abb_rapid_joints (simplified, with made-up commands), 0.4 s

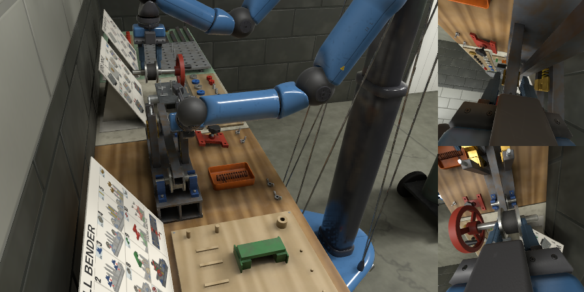R joints -5 38 80 0 -115 -85, 640 -165 335, 5 0 -100, 100 1 5, 41. L joints -2 22 67 50 -87 90, 570 27 200, 1 -77 -64, 100 0 1, 45. Torso joints 845. Base. Camera 692 954 758, -21 -80 -56, -97 24 1
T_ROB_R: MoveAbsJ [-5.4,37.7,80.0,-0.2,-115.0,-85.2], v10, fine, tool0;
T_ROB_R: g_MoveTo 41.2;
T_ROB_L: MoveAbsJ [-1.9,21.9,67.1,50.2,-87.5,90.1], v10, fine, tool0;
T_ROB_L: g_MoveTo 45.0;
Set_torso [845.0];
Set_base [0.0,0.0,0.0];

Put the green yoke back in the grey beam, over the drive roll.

T_ROB_R: MoveAbsJ [-14.3,35.8,84.2,-0.7,-115.8,-76.4], v300, fine, tool0;
T_ROB_R: g_MoveTo 1.1;
T_ROB_L: MoveAbsJ [4.5,19.8,79.4,46.1,-100.9,84.0], v200, fine, tool0;
Set_base [0.0,0.1,0.0];
